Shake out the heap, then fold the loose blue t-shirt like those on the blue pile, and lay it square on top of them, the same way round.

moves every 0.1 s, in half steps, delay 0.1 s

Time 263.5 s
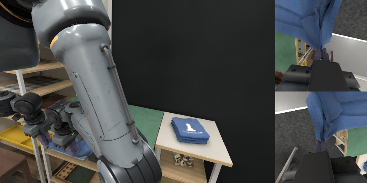C519 R440611364504599516529483594004e502551295 L403611377505599516471517406007e311550360

hold
hold
R496502498
hold
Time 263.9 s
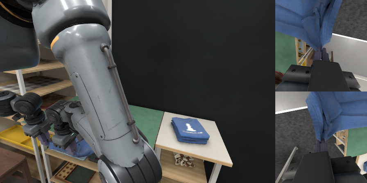C519 R440611364505599516529483594004e502551295 L403611377505599516471517406007e311550359

hold
hold
hold
R496488489 L495486491497500501500
R493474481497500501500 L493474483
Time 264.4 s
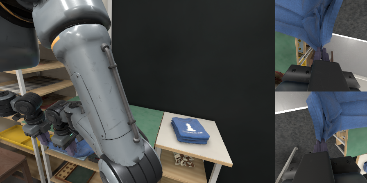C519 R440611364505599516529483594004e502551296 L403611377505599516471517406007e311550359

R492464479496500500500 L492464479496500500500
R493458488496500500500e440506449 L493458488495500502500
R502458505496500500500e427508454 L501458503495500502500
R508460521496502500500e423510465 L508460521e519512483
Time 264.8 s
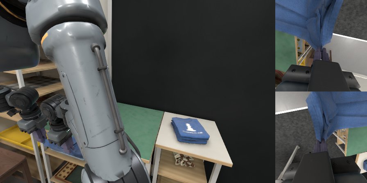C519 R438603360504599514529485595004e495551287 L402603374504599513471514405007e309549356

R511462536496502500500e420512486 L511462536497500501500e530516483
R513464546 L513464546496500503500
R516468545497500501500 L514468544
R517470544 L515470543497500501500
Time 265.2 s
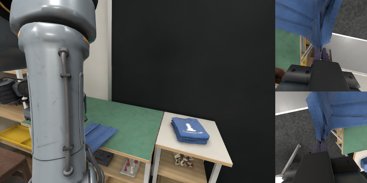C519 R440595367503599511530489595004e477553283 L404595381503599510471511405007e316553351

R513472542498500499500 L514472544
R516472545 L517474544
R518474546 L519476544
R519478544497500501500 L517478544
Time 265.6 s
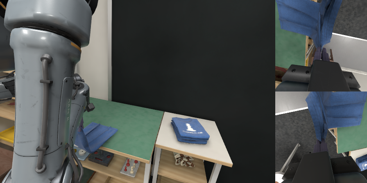C519 R444588377503600509529490595004e465556289 L407588390503600509471509405007e326556351

R515484534 L515484534499500502500
R510488525 L511490523
R506494512 L506494512
hold
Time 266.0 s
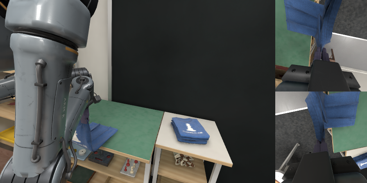C519 R447584385502600508529491595004e459558297 L411585398502600508471508405007e333558354

hold
hold
hold
hold
R502500501
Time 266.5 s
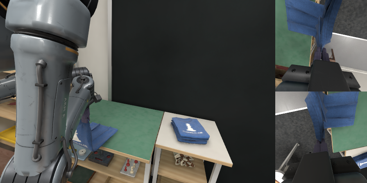C519 R447584385503600508529491595004e459558297 L411584398502600508471509405007e334558354

hold
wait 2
B501500500
B510499500
B525499500
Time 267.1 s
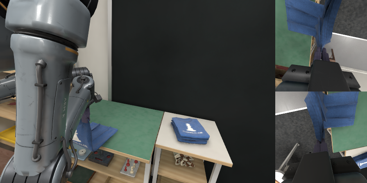C519 R448584385503600508529491595004e459558298 L411584398502600508471509405007e334558354

B540498500
B549497500
B552497500
L501500498498500499500 B548497500
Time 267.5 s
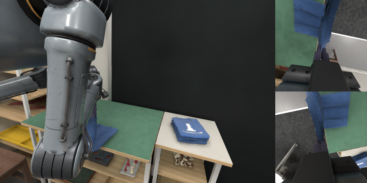C519 R453584400503600508529491595004e464558312 L416584413502600509471509405007e339558369

B539497500
B526498500
B511500500
hold
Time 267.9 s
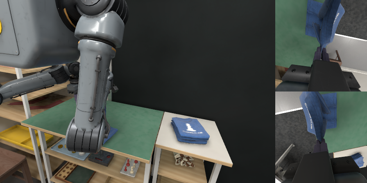C519 R460584418503600508529491595004e471558329 L423584431503600508471508405007e346558385

hold
hold
hold
hold
